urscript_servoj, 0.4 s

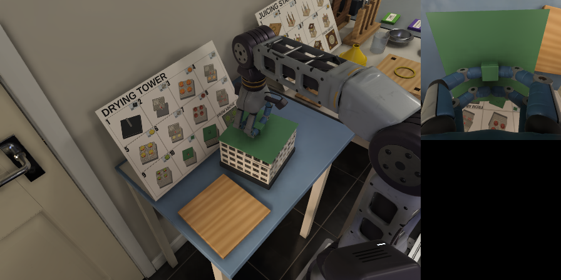R joints 12 -5 101 0 83 -111, 678 -80 932, 1 0 -100, -16 99 0, 21, tips 18 -19 131, 18 18 131, -18 8 127, -18 -8 127. Torso joints 79. Camera 301 393 1538, 52 -44 -73, -71 -70 -9
servoj([0.2123, -0.0806, 1.7617, 0.0055, 1.4541, -1.9395])
rq_move(213)
set_thumb([0.018, -0.019, 0.131])
set_index([0.018, 0.018, 0.131])
set_middle([-0.018, 0.008, 0.127])
set_ring([-0.018, -0.008, 0.127])
set_torso([0.079])

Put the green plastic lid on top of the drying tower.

servoj([0.2123, -0.0808, 1.7671, 0.0054, 1.4486, -1.9387])
rq_move(204)
set_thumb([0.018, -0.022, 0.131])
set_index([0.018, 0.020, 0.131])
set_middle([-0.018, 0.010, 0.127])
set_ring([-0.018, -0.011, 0.127])
